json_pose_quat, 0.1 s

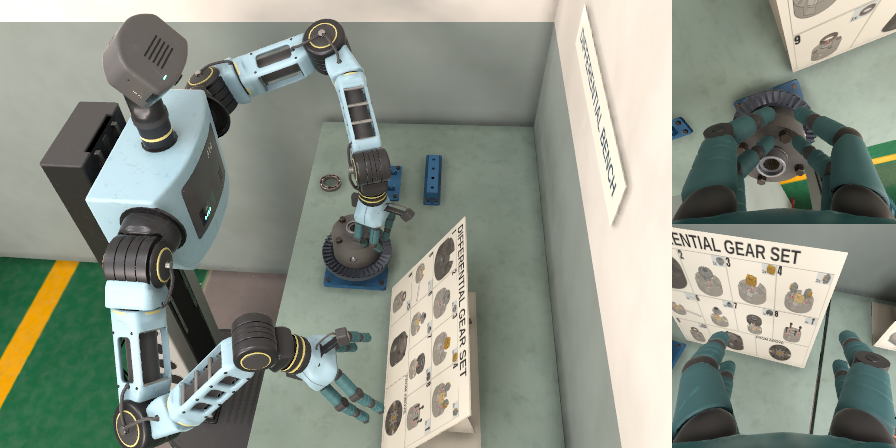R 469 -340 260, 69 19 -70, 27 -96 0, 112, tips 18 -66 131, 19 65 131, -19 65 132, -19 -66 131. L 444 55 144, 0 0 -100, -34 -94 0, 19, tips 19 18 131, 19 -17 131, -19 -18 131, -19 17 131. Base. Camera 576 -836 1223, -16 64 -75, 99 14 -8
{"right": {"position": [0.469, -0.340, 0.260], "rotation": [0.052, -0.914, -0.124, -0.383], "gripper": 0.112, "thumb": [0.018, -0.066, 0.131], "index": [0.019, 0.065, 0.131], "middle": [-0.019, 0.065, 0.132], "ring": [-0.019, -0.066, 0.131]}, "left": {"position": [0.444, 0.055, 0.144], "rotation": [0.002, 0.985, -0.172, -0.001], "gripper": 0.019, "thumb": [0.019, 0.018, 0.131], "index": [0.019, -0.017, 0.131], "middle": [-0.019, -0.018, 0.131], "ring": [-0.019, 0.017, 0.131]}, "base": [0.000, 0.000, 0.000]}

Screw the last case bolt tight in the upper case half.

{"right": {"gripper": 0.111}, "left": {"position": [0.444, 0.067, 0.145], "rotation": [0.002, 0.985, 0.171, -0.001], "gripper": 0.018, "thumb": [0.019, 0.017, 0.131], "ring": [-0.019, 0.018, 0.131]}}
